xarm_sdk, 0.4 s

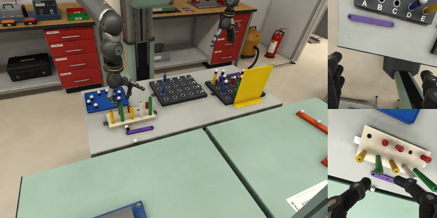R 607 -406 999, -1 7 -100, -29 95 7, 37, tips 0 -28 145, 23 102 129, 0 27 147, -23 102 129. L 414 317 1053, 0 0 -100, 0 -100 0, 126, tips 0 76 145, 23 -74 147, 0 -74 147, -23 -74 147. Base. Camera 1276 -611 1540, -64 40 -65, 50 87 4
right.set_servo_cartesian([606.6, -405.8, 998.8, 176.2, 0.8, -162.9])
right.set_gripper_position(252)
right.move_thumb(0.0, -28.3, 144.9)
right.move_index(23.0, 102.5, 129.0)
right.move_middle(0.0, 26.9, 146.5)
right.move_ring(-23.0, 102.3, 129.4)
left.set_servo_cartesian([413.6, 317.0, 1052.9, 179.9, 0.1, 0.0])
left.set_gripper_position(850)
left.move_thumb(0.0, 75.7, 144.9)
left.move_index(23.0, -74.0, 146.6)
left.move_middle(0.0, -74.0, 146.6)
left.move_ring(-23.0, -74.0, 146.6)
base.move(0.0, 0.0, 0.0)

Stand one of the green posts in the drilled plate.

right.set_servo_cartesian([598.6, -410.3, 991.8, 176.2, 0.4, -158.7])
right.set_gripper_position(259)
right.move_thumb(0.0, -29.2, 144.8)
right.move_index(23.0, 102.8, 128.7)
right.move_middle(0.0, 27.0, 146.5)
right.move_ring(-23.0, 102.9, 129.4)
left.set_servo_cartesian([414.4, 317.5, 1052.4, 179.9, 0.1, 0.0])
base.move(-0.1, 0.0, 0.0)
